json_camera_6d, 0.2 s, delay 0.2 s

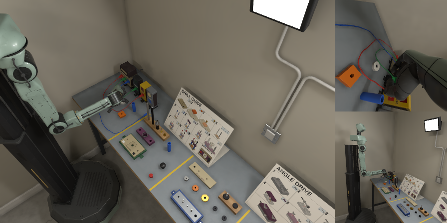R -292 -94 1730, 45 22 87, -58 -66 47, 13, tips 22 34 129, 23 79 131, 8 52 90, -13 48 80. Base. Camera 1379, 0 -64 -77
{"arm": {"position": [-0.292, -0.094, 1.730], "rotation": [-0.677, 0.717, 0.167, -0.585, -0.661, 0.471], "gripper": 0.013, "thumb": [0.022, 0.034, 0.129], "index": [0.023, 0.079, 0.131], "middle": [0.008, 0.052, 0.090], "ring": [-0.013, 0.048, 0.080]}, "base": [0.000, 0.000, 0.000]}

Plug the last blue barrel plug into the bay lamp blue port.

{"arm": {"position": [-0.238, -0.009, 1.691], "rotation": [-0.687, 0.708, 0.165, -0.568, -0.664, 0.485], "gripper": 0.013, "thumb": [0.023, 0.033, 0.128], "index": [0.023, 0.079, 0.131], "middle": [0.008, 0.052, 0.090], "ring": [-0.013, 0.048, 0.080]}, "base": [0.000, 0.000, 0.000]}
